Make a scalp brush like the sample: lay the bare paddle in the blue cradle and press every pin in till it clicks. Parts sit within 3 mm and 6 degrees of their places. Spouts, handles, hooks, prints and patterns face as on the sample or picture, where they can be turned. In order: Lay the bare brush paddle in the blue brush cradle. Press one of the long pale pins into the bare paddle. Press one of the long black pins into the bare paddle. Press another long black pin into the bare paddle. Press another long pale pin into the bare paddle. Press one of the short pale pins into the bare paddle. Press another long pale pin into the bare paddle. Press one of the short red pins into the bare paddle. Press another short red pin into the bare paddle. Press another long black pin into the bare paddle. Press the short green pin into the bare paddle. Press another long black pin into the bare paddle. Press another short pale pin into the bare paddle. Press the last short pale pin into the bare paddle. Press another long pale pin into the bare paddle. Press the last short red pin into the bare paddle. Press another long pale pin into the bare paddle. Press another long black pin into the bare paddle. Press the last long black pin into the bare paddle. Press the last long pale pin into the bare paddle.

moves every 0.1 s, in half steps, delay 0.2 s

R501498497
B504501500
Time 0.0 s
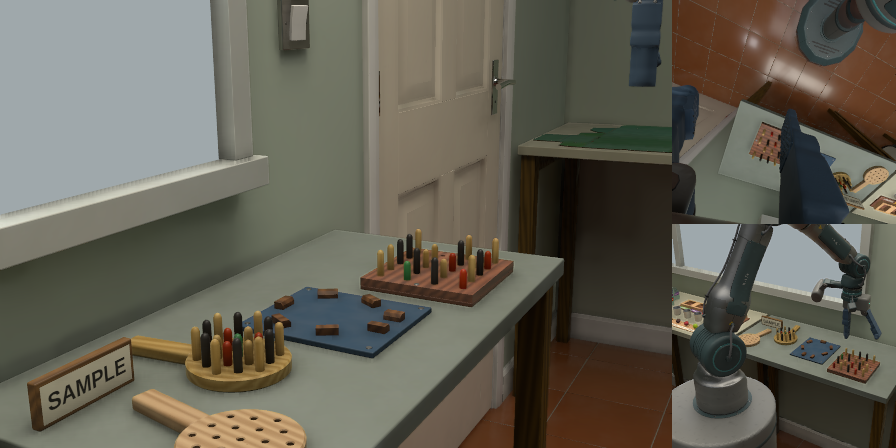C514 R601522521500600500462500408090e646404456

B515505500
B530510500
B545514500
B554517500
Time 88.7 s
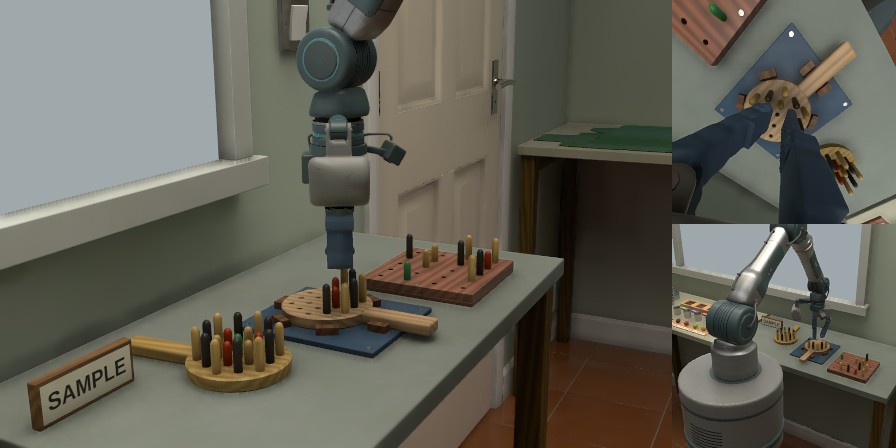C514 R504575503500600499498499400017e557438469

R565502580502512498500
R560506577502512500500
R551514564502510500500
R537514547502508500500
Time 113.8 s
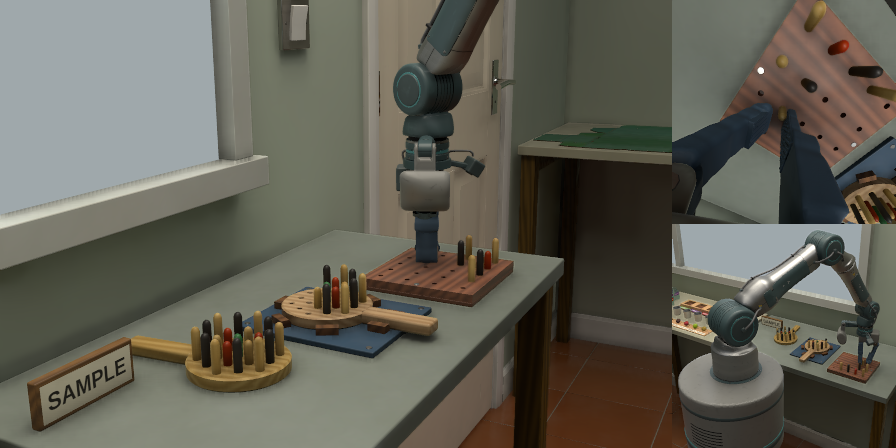C514 R534589547500600500486500401017e572452497

R502496498500500500484
hold
hold
hold
hold
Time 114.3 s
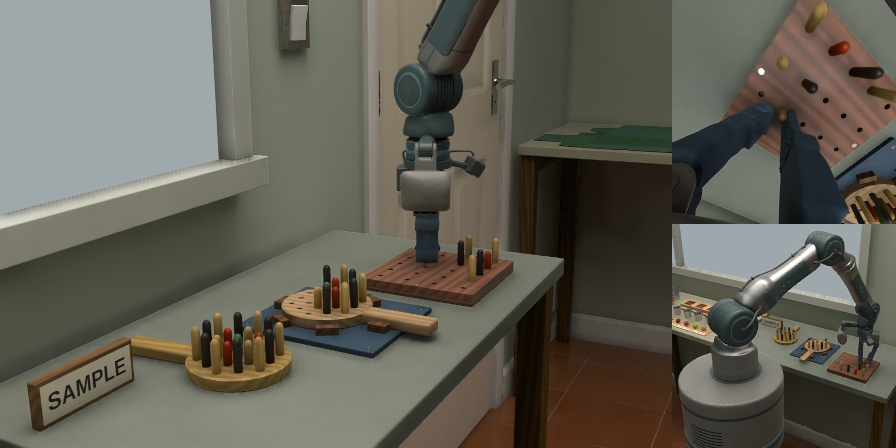C514 R534589547500600500486500401009e572452497

hold
R502492498
R502466498
R499436496
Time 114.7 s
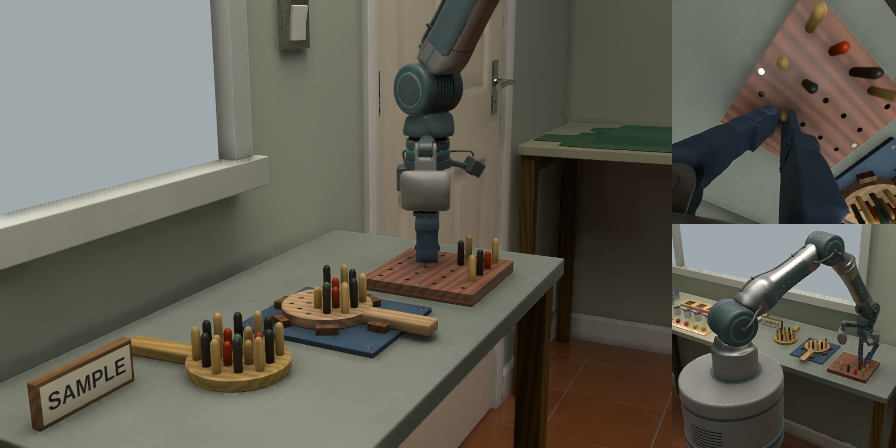C514 R534589547500600500486500401008e572452497

R497418492
R490426485500498500500
R467446464500496500500
R444468441498492500500
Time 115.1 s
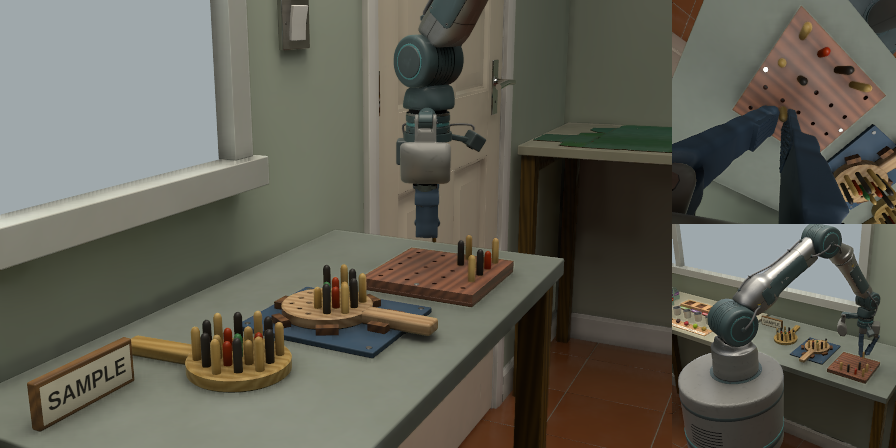C514 R533576546500600501486501401009e574443493

R425484421498490500500
R420494414498488500500
R418496413498488500500
R418496414498488500500
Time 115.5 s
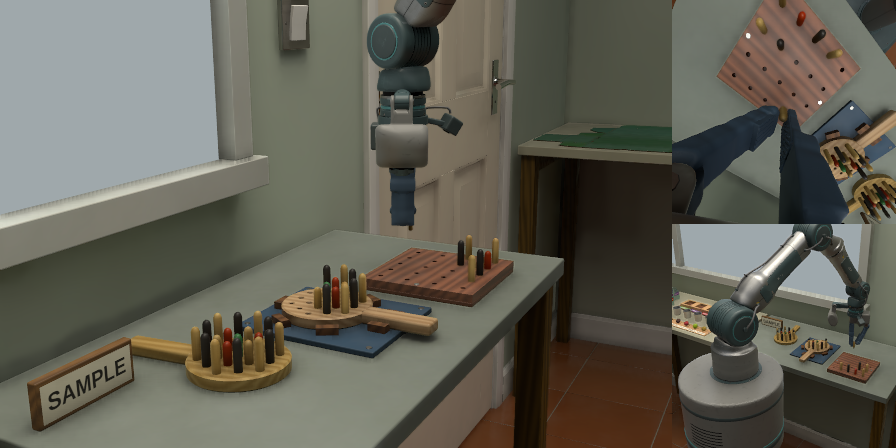C514 R520572533500600500492500400009e568440485

R418496414498490500500
R417498414498490502500
R421498417498488502500
R428498424500490502500
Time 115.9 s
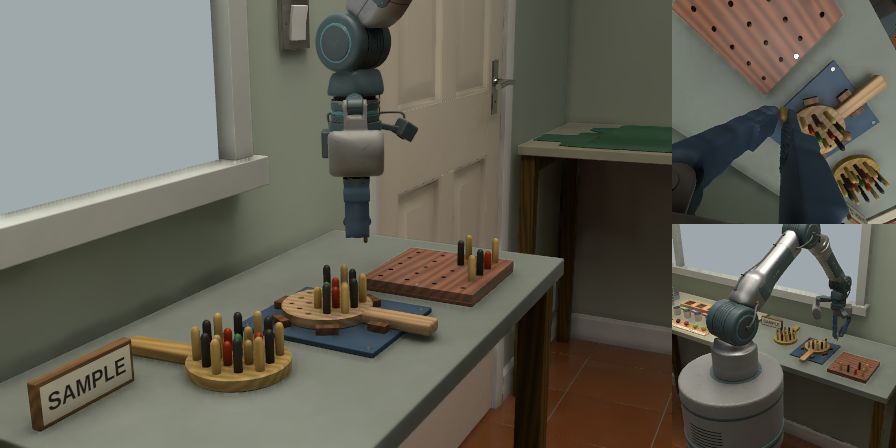C514 R503572516501600499500499400009e559441475

R447504441500492502500
R466516462
R485536483498498500500
R496550494
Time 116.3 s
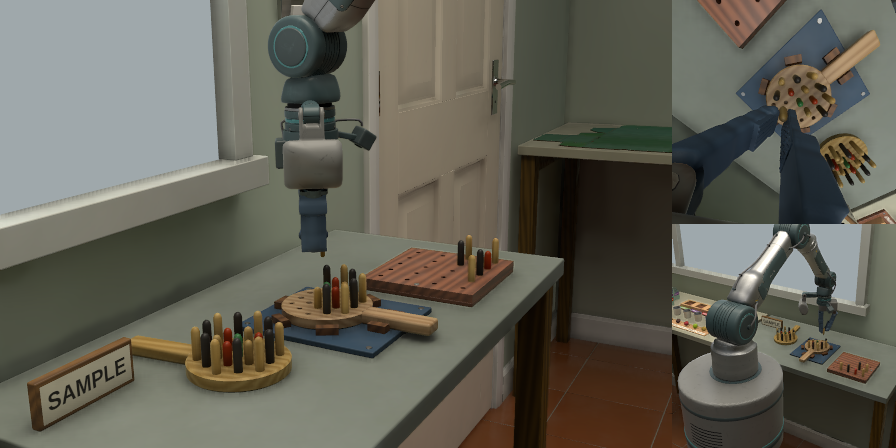C514 R491573504500600499506499400009e552444469

R502552498
R504542498
R506524498
hold
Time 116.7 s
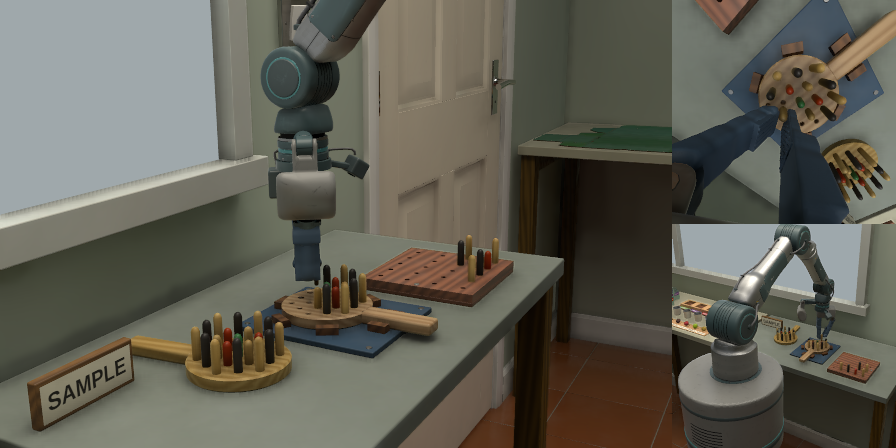C514 R491583504501600498506498400009e549451470

hold
hold
hold
R500502498
R500506498
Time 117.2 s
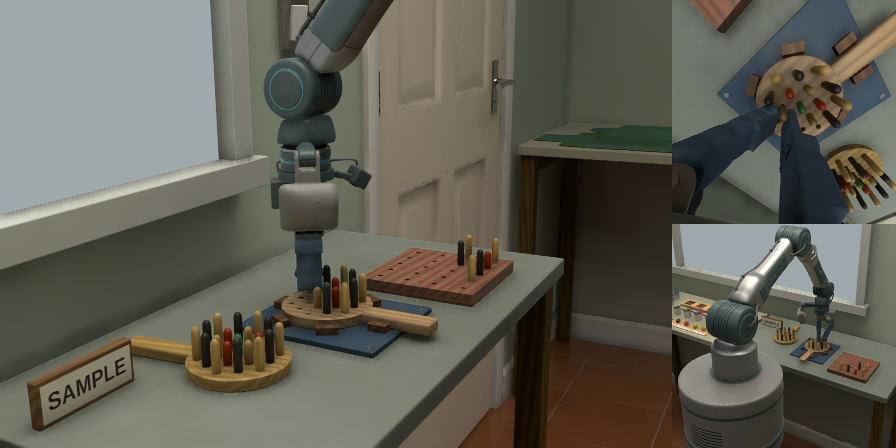C514 R491584504500600498506498400009e549452471

R500508498
R502508498
R502510498
R502514498
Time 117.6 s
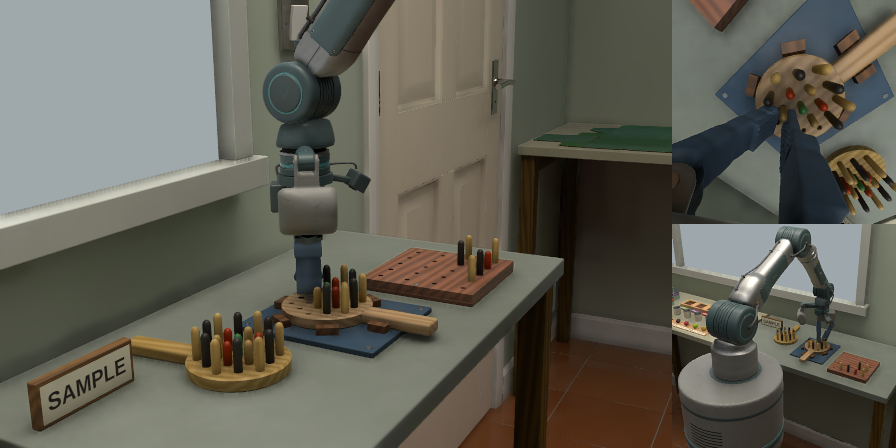C514 R491586504501600498506498400009e548453471

R502518498
R502518498
R502518498
hold
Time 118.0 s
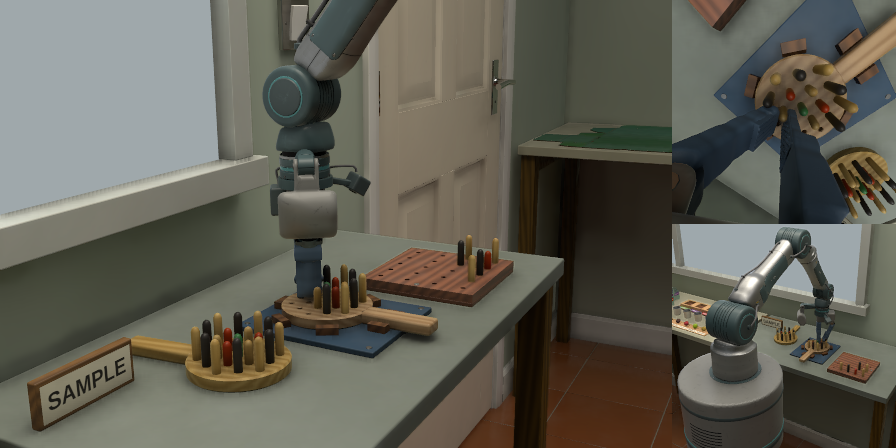C514 R491587504501600499506499400009e548454471

hold
R502504498
R502500496500500502510
R500500496500500502508
hold
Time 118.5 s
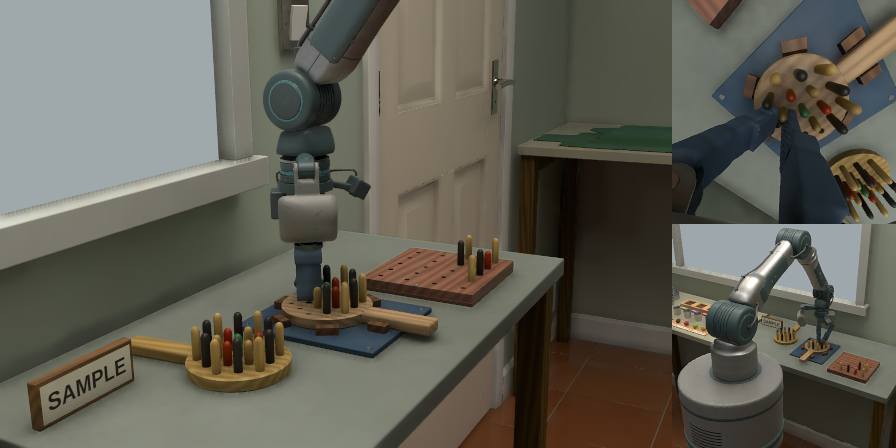C514 R491588504501600498506498400009e548454471

hold
hold
hold
R502496498
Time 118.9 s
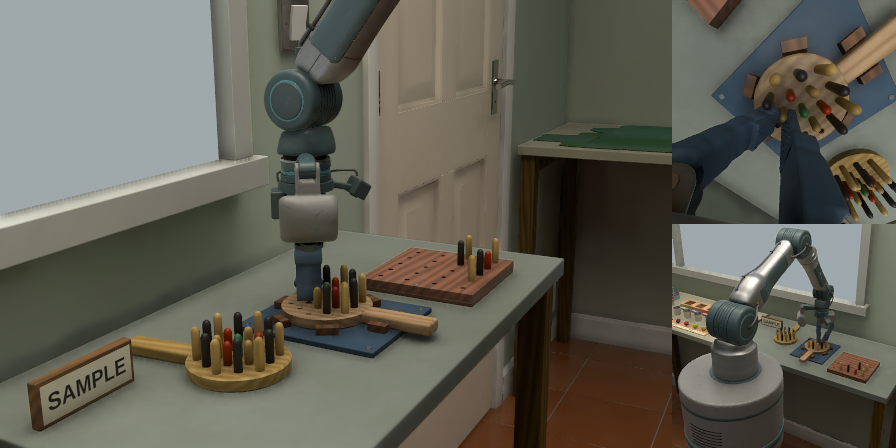C514 R491588504500600498506498400017e548454471

R500476496
R500452496
R504436496
R516440501
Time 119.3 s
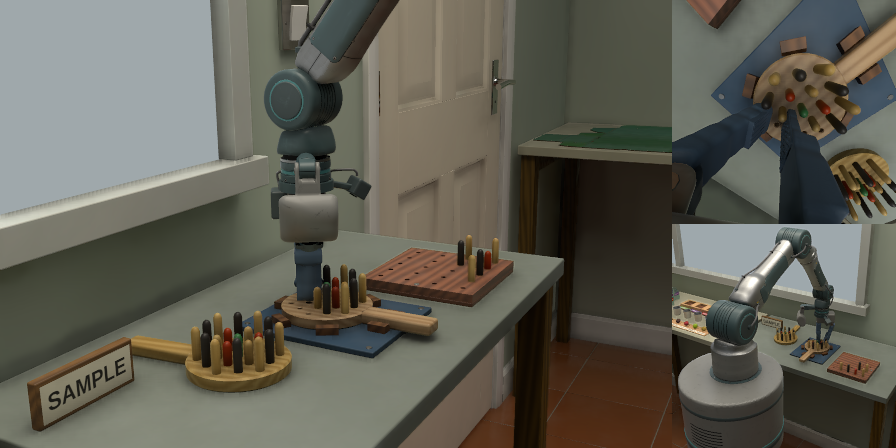C514 R490584503500600498506498400017e549451470

R541458513500502500500
R569480524500504498500
R590494531500506498500
R596498533502508500500
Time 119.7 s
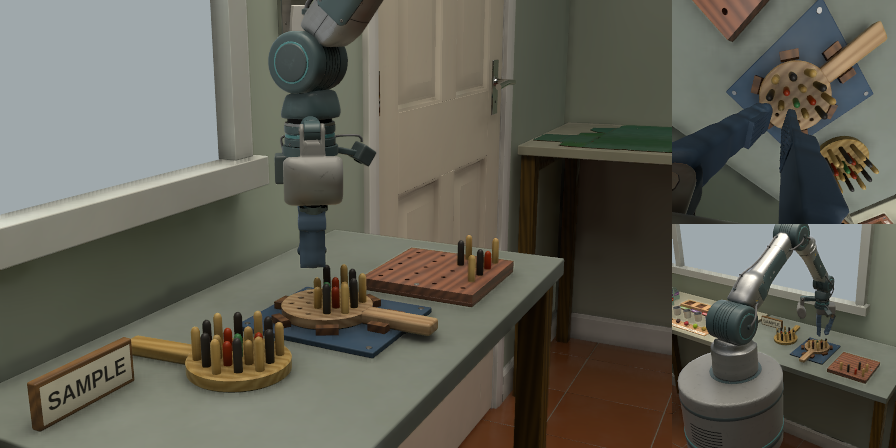C514 R496576505500600498505499400017e555443471

R599496532502508500500
R599496532502508500500
R598498533500506498500
R598500534500506498500
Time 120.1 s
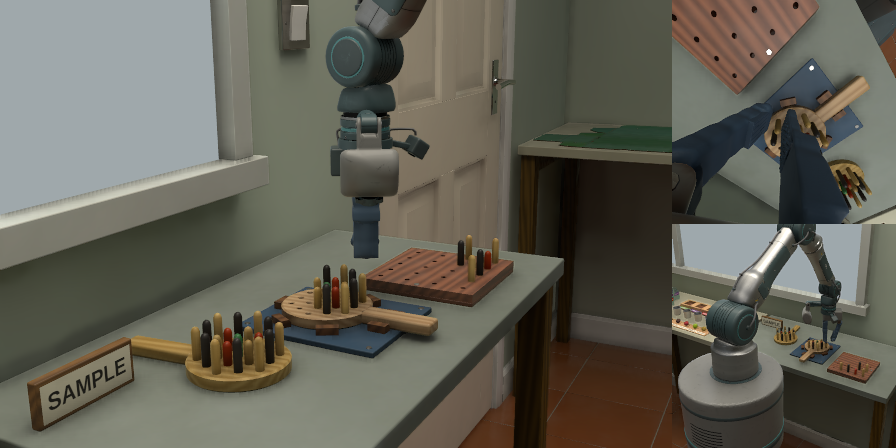C514 R515575511499600499500499400017e564436476

R598502533502506498500
R595504530502508498500
R579512523
R559516517502504500500
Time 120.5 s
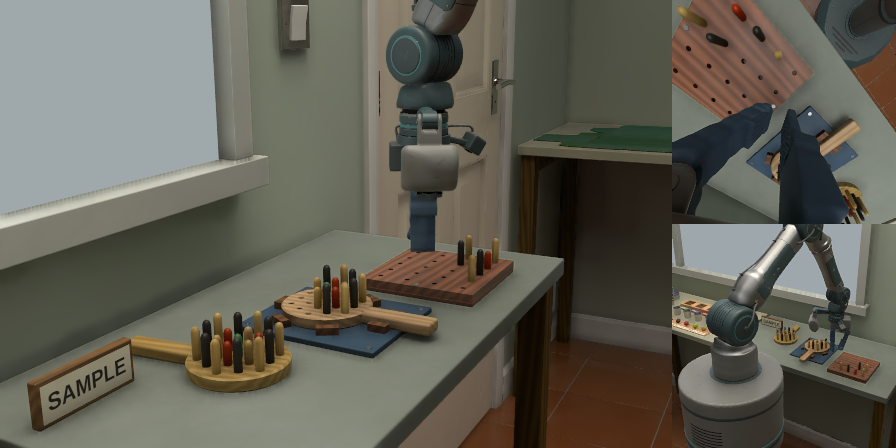C514 R534576518500600500496500400017e573432481

R533512508
hold
hold
hold
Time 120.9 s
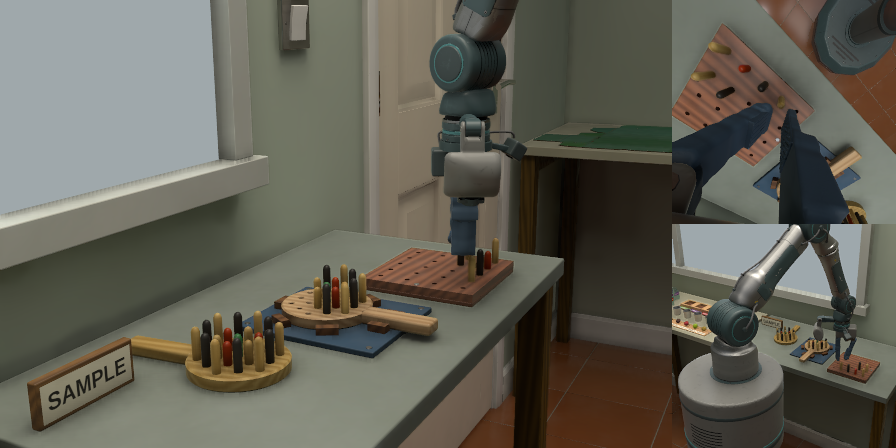C514 R544579522499600500493500400017e576432484

R502514498
R502532498
R502544498
R500540498
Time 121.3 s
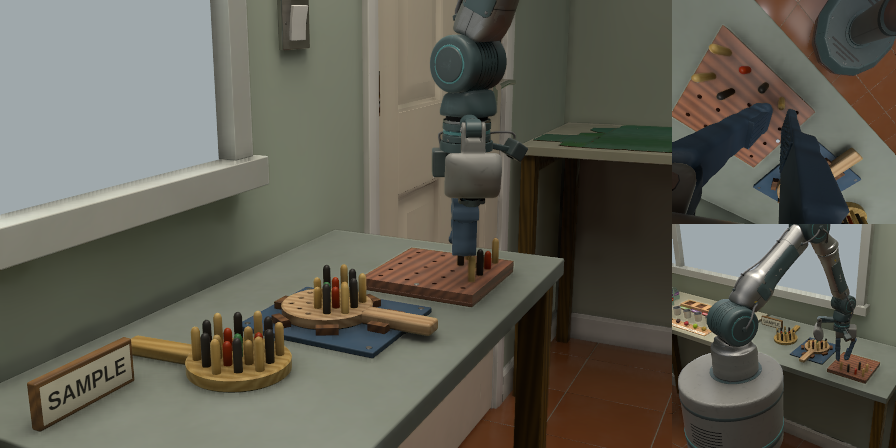C514 R544582522500600500493500400017e575434486

R502526500500500500500
R502512502
hold
hold
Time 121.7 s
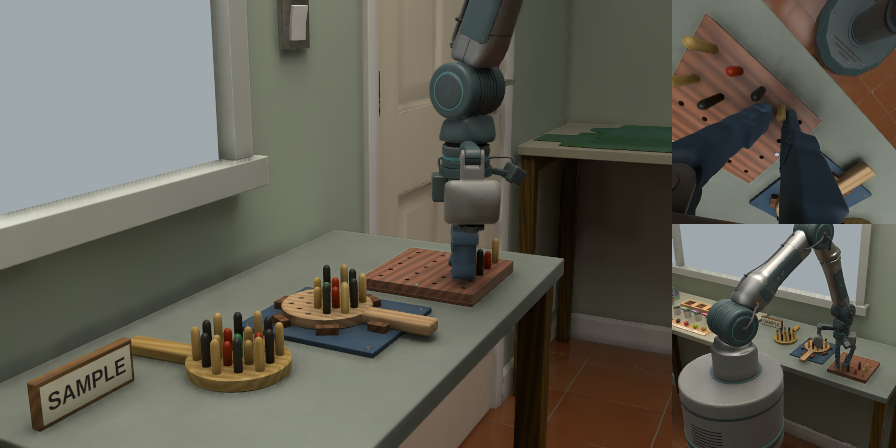C514 R544588522500600500493500400017e573439488

hold
R500496498500500500484
hold
hold
hold
